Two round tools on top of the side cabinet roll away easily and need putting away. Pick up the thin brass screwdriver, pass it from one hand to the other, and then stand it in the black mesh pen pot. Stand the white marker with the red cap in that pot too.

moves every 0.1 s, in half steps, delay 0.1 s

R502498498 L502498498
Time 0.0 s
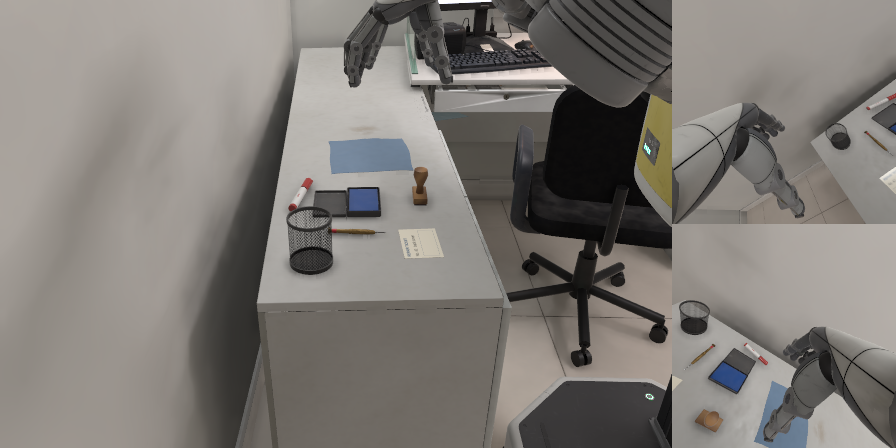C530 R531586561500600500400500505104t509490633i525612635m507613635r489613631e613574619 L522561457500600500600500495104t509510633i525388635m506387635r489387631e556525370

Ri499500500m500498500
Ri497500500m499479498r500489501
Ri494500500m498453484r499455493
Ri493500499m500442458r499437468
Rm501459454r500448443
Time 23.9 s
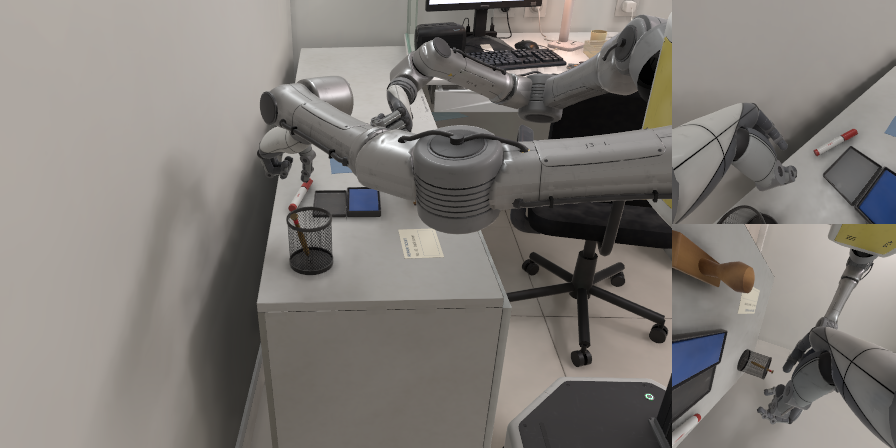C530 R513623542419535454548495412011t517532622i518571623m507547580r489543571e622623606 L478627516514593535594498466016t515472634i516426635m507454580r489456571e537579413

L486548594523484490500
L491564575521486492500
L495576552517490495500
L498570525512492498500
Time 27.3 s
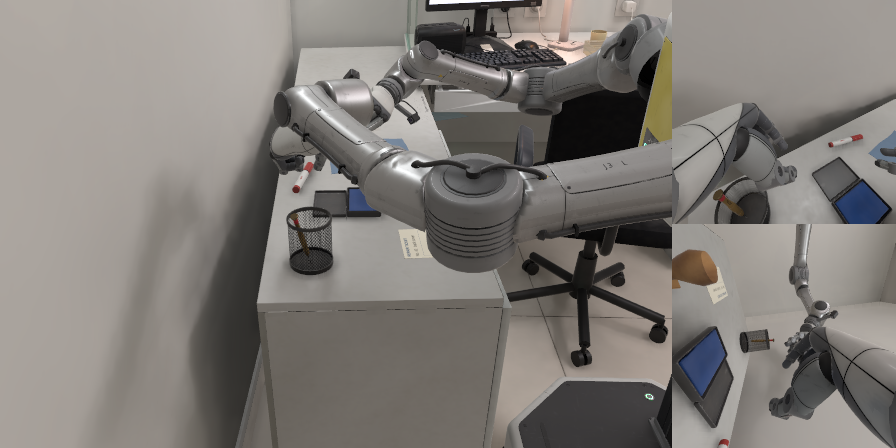C530 R504627555425557466509457410031t513519634i516585636m507547580r489543571e622619609 L486617506516582555598496478015t515471634i516426635m507454580r489456571e539580392

R483502519483522475500t501507500i500494500 L543482389
R485504521481522475500t500502500i500495500 L543488389
R485504521481522473500t501503500 L543488389
R485502521481524473500t500502499i500494499m500500499e492470514 L541488389
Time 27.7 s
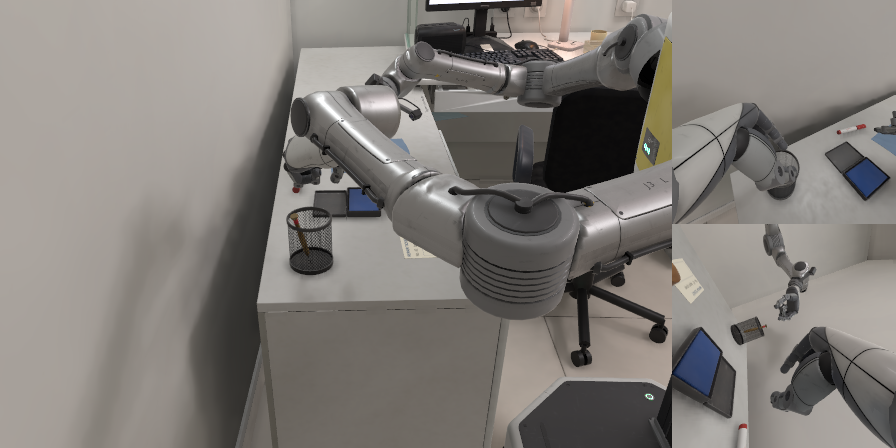C530 R501628560432567469486446417018t515527634i517575636m507547580r489543571e622616611 L494613483516582555597495478015t515471634i516426635m507454580r489456571e545578370

R485502519483522473500t500501500i499499500m499500500 L541488389
R485502519483522473500i500501500 L541488389
R485502519481522473500i500502500 L543490387
R485502521481522473500 L543490387
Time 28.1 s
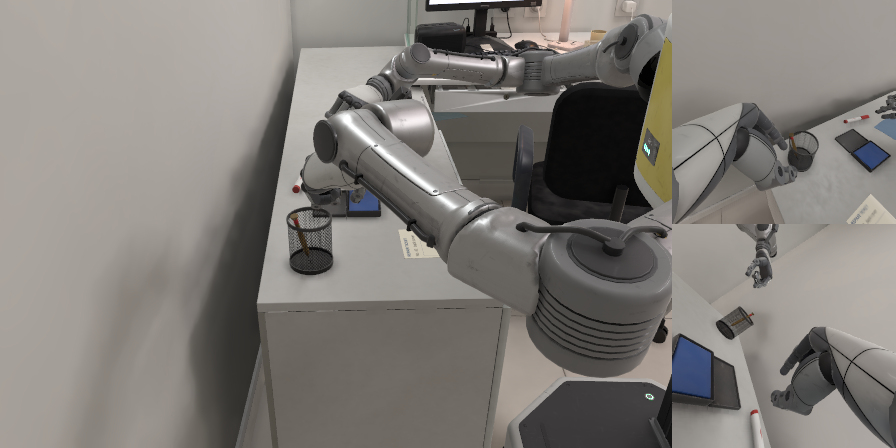C530 R498630564442575469462441429016t515528634i516572636m506547580r489543571e620609613 L502611461516582555597495478015t515471634i516426635m507454580r489456571e557577350

R485502521481522473500 L543490389
R485504521483524473500 L541488389
R485504521483524475500 L538490396
R485504521483522475500 L534490405
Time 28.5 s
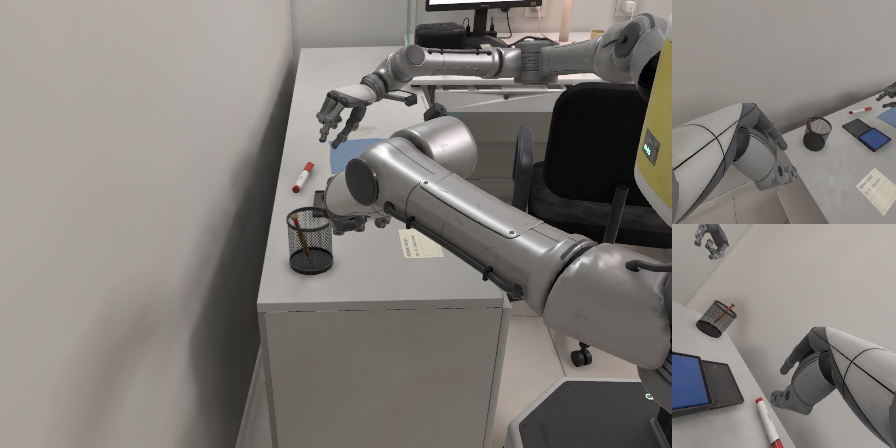C530 R495631568453581466440442444016t515527634i517573635m506547580r489543571e618603615 L510609439517582555597495478015t515471634i516426635m507454580r489456571e574574332

R485504521481522473500e480468503 L526492430
R484504523481522473500 L518494452
R484506523481522473500 L510498476
R484508523483522473500
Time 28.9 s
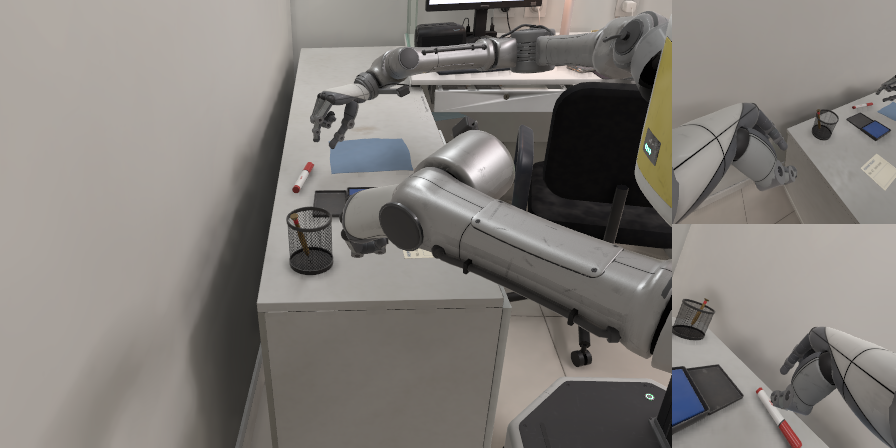C530 R492632573463585461422449463016t515527634i517573635m506547580r489543571e615597616 L516607424517582555597495478015t515471634i516426635m507454580r489456571e588570324

R484506523483522473500
R484506525483522473500
R484508525483522473500
R484510525483522473500
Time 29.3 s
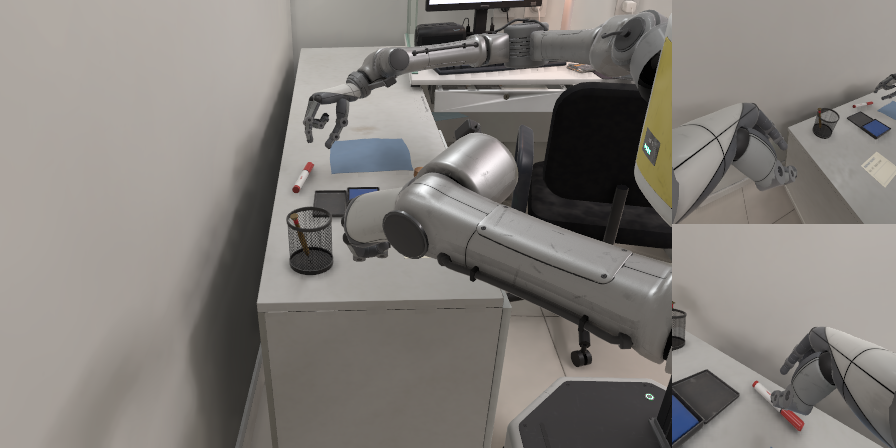C530 R488635577474585455409463482016t515527634i517573635m506547580r489543571e611593616 L516607423517582555597494478015t515471634i516426635m507454580r489456571e589570323

R484512525481522473500
R482514525481524475500
R482518527483524473500
R482520525483522473500
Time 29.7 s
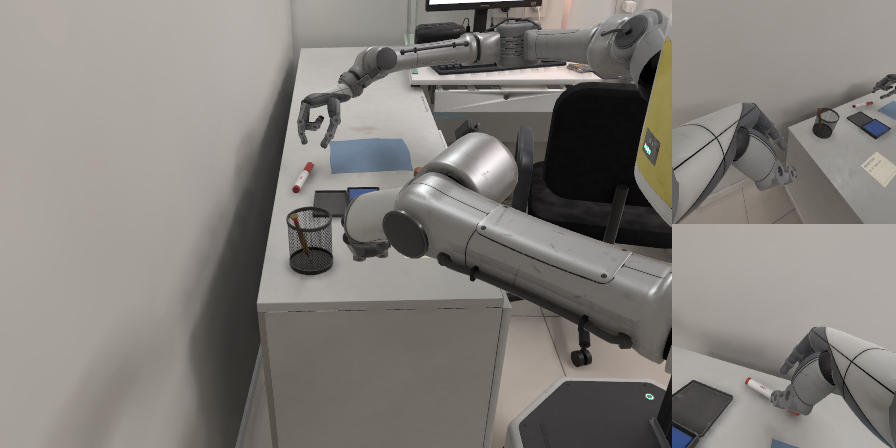C530 R485637582483583446402480501016t515527634i517573635m506547580r489543571e606593614 L516607423517582555597494477015t515471634i516426635m507454580r489456571e589570323

R484528523483520475500
R487532521486520476500
R494534513489514482500
R497530507494510489500
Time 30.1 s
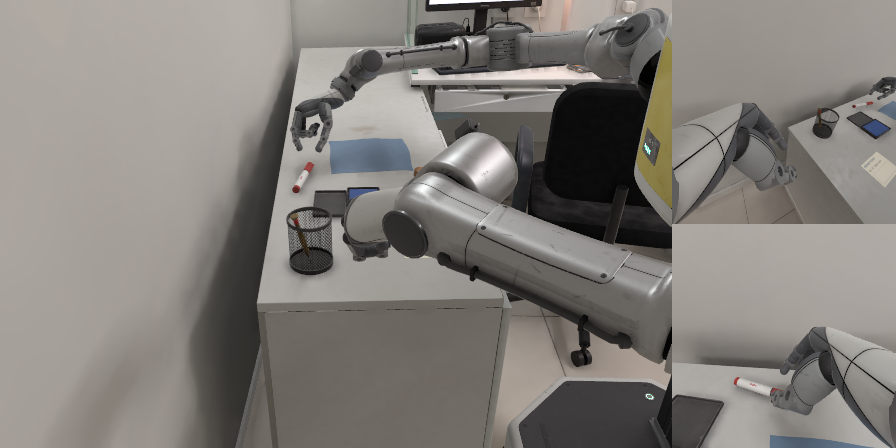C530 R482643587490578438401500516016t515528634i517573635m506547580r489543571e600594611 L516607423517582555597494477015t515471634i516426635m507454580r489456571e589570323

R500520500
R502506500
hold
hold
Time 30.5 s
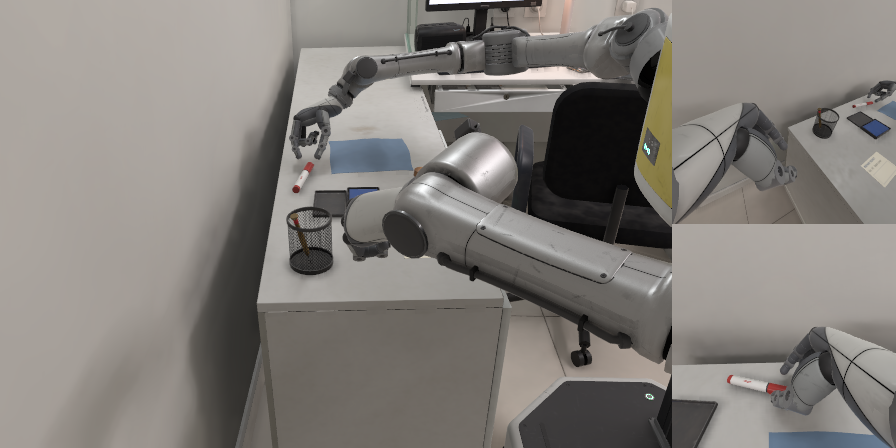C530 R481648588491576436402506521016t515528634i517573635m506547580r489543571e598596610 L516607423517582555597494477015t515471634i516426635m507454580r489456571e589570323

R502498500500500500500
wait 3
L502498502
hold
L502500500
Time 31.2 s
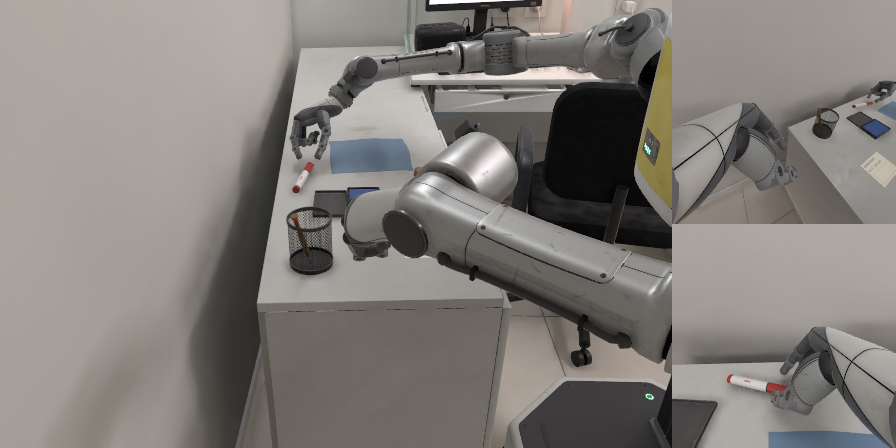C530 R481648588491576436402506521016t515528634i517573635m506547580r489543571e598596610 L516607423517582555597494477015t515471634i516426635m507454580r489456571e589570323

hold
R502504498
R500516498
R498526500
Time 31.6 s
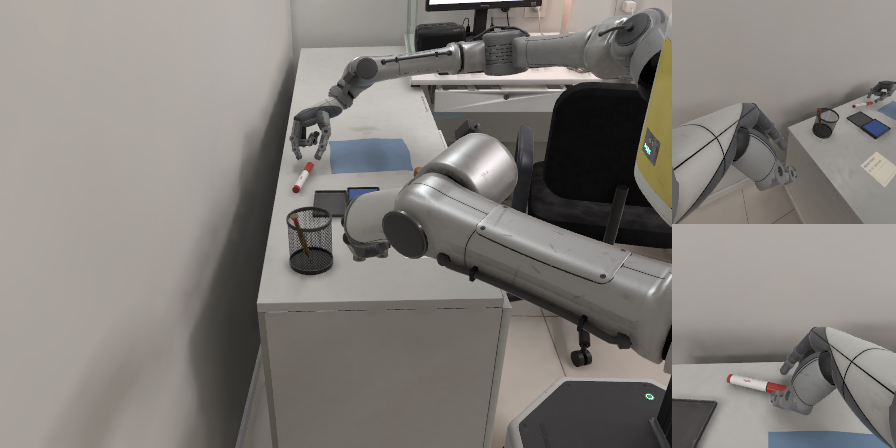C530 R481649588491576436402506521016t515528634i517573635m506547580r489543571e598596610 L516607423517582555597494477015t515471634i516426635m507454580r489456571e589570323

R498526500e488510490
R502522498
R502518500
R502512500
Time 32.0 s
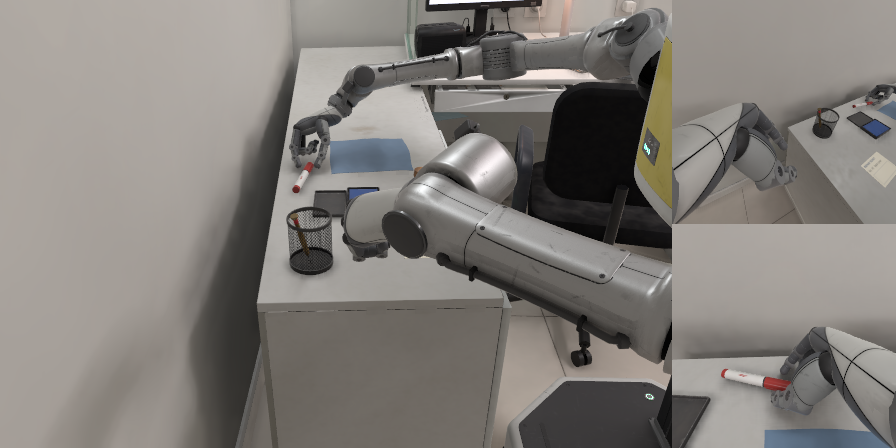C530 R481654588491576436402506521016t515528634i517573635m506547580r489543571e597598608 L516608423517582555597494477015t515471634i516426635m507454580r489456571e589570323

R502504500 L502498500
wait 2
Rt501504500i500497500
Rt501505500i500496500
Rt501505500i500495500
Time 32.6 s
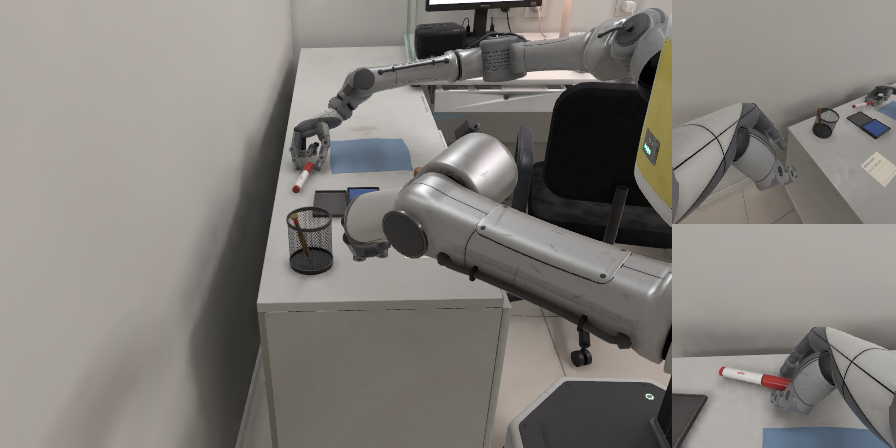C530 R481655588491576436402506521015t515528634i517573635m506547580r489543571e597599608 L516607423517582555597494477015t515471634i516426635m507454580r489456571e589570323

Rt501504500i500495500
Rt501504500i500495500
Rt501504500i500495500
Rt500503499i500496499
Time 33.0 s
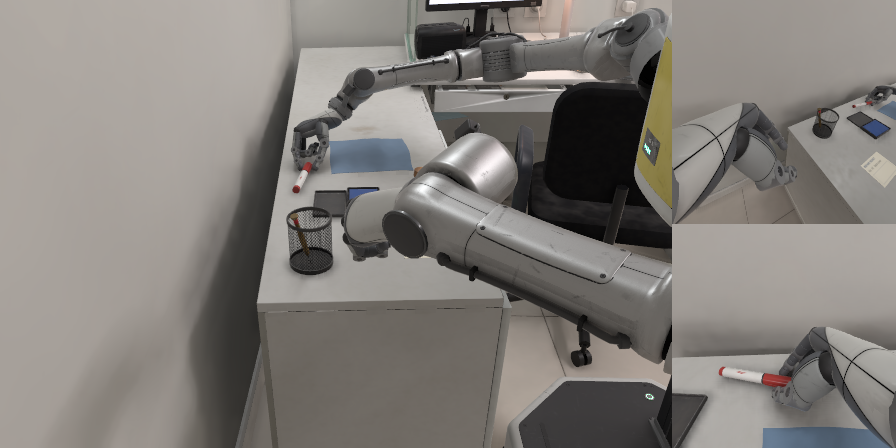C530 R481655588491576436402506521008t516534634i517568636m506547580r489543571e597599608 L516607423517582555597494477015t515471634i516426635m507454580r489456571e589570323

Rt501509497i501490496m500500498r500500498
Rt501515495i502484494m501500496r500500497
Rt501512496i502489496r500500497
Rt500507498i500494498m500500497r500500497
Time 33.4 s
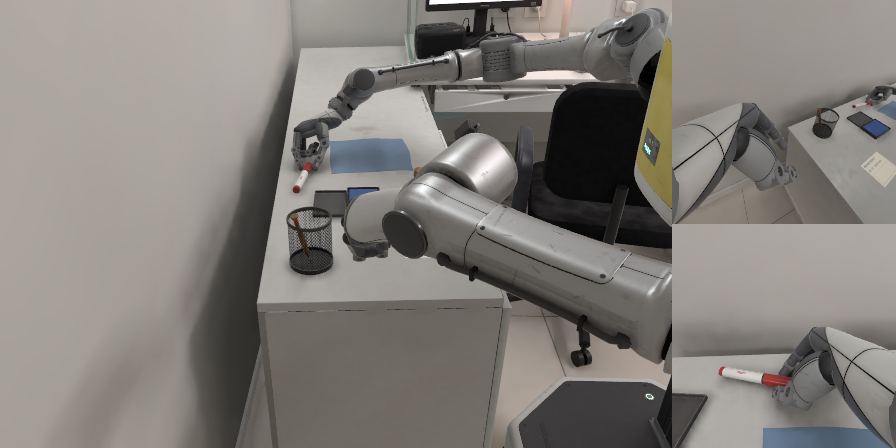C530 R481655588491576436402506521006t516534634i517566635m507547578r489543569e597599608 L516608423517582555597494477015t515471634i516426635m507454580r489456571e589570323

Rt500507498i501494498m500500497r500500497
Rt500507498m500500497r500500497
Rt500507498m500500497r500501497
Rt500507498m500500497r500501497
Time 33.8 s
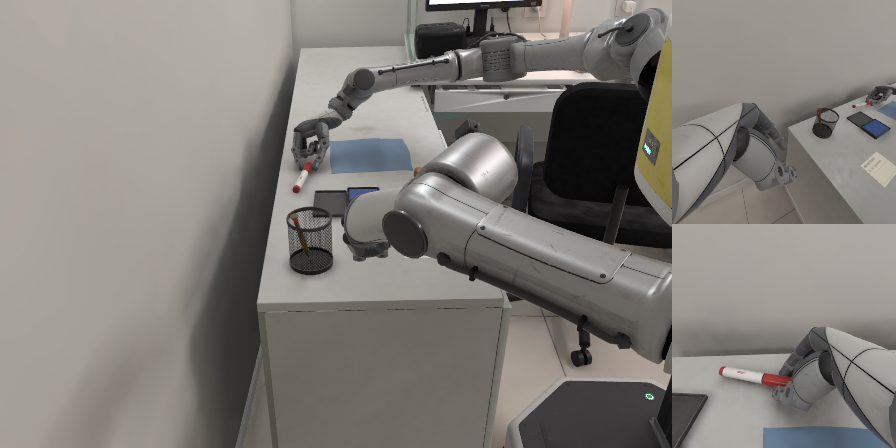C530 R481655588491576436402506521006t516534634i517566635m507547574r489543565e597599608 L516607423517582555597494477015t515471634i516426635m507454580r489456571e589570323

hold
Rt500507498m500500497r500501498
hold
R500496500
hold
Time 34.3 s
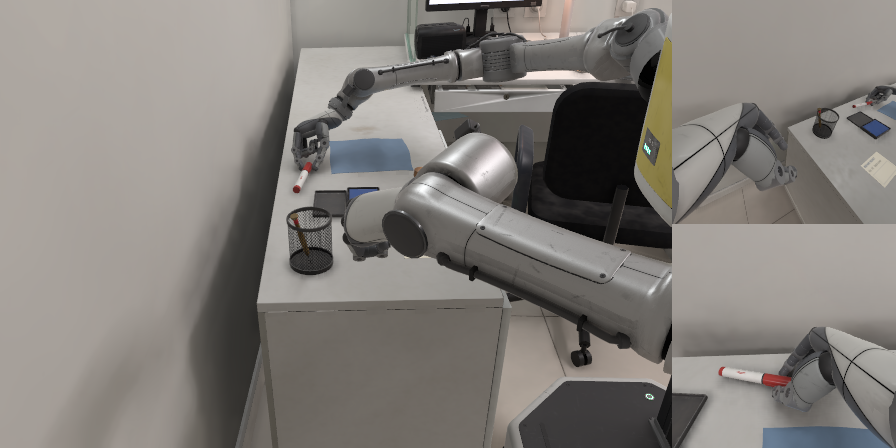C530 R481655588491576436402506521006t516534634i517566635m507547570r489545561e597599608 L516607423517582555597494477015t515471634i516426635m507454580r489456571e589570323

hold
hold
R504484499
R504468497
R503446485
